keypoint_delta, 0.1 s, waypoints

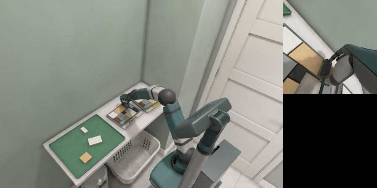R -64 1064 1090, 5 99 15, -71 -7 71, 35, tips 14 13 124, 15 82 125, 7 44 67. Base. Camera 1109, 4 65 76, 100 -7 0

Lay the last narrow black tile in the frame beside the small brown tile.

R502506498488499511508501491t500505500i500495500m500500500 B500500500
